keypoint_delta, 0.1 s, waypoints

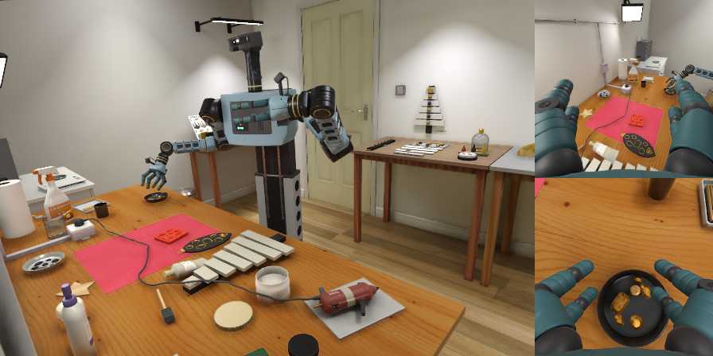R -636 484 1582, -34 76 -55, -85 0 53, 65, tips 19 -41 126, 19 41 125, -19 41 126, -19 -41 125. L -68 86 947, -94 7 33, 34 3 94, 112, tips 19 66 131, 19 -66 131, -19 -66 131, -19 66 131. Base. Camera 568, -2 29 96, 100 7 0

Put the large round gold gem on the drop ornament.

R495501525504500498497500504t500500500i500500500m500500500r500499500 L501500499 B500500500
